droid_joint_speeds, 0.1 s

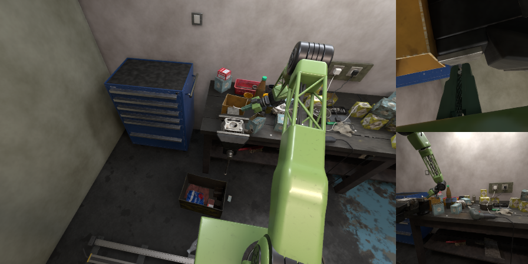R joints 9 68 82 65 65 -148, 975 57 166, 0 83 -56, -100 0 -1, 3. Torso joints 878. Base. Camera 17 208 995, 64 11 -76, 17 -99 0

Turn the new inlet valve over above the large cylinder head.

[0.00, -0.01, 0.02, 0.01, -0.01, -0.02, 1.00, -0.001, 0.000, 0.000, 0.00]
